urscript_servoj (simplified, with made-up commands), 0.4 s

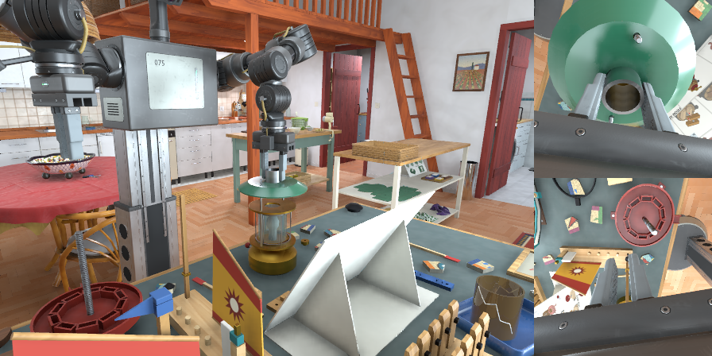R joints 132 56 -133 102 -78 21 34, 479 -448 401, 0 0 -100, -99 -10 0, 15. L joints 104 1 -115 91 -66 14 99, 512 48 274, 0 0 -100, 99 15 0, 43. Torso joints 901. Base. Camera 1078 -663 490, -62 75 -24, 77 64 0
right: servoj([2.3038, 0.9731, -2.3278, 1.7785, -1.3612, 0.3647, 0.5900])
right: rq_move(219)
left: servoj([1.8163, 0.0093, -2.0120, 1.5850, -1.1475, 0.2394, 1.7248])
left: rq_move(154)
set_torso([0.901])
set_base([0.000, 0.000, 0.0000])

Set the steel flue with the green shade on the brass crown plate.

right: servoj([2.3033, 0.9732, -2.3281, 1.7772, -1.3608, 0.3646, 0.5888])
left: servoj([1.7769, 0.0014, -2.0263, 1.5677, -1.1329, 0.2077, 1.7176])
left: rq_move(177)
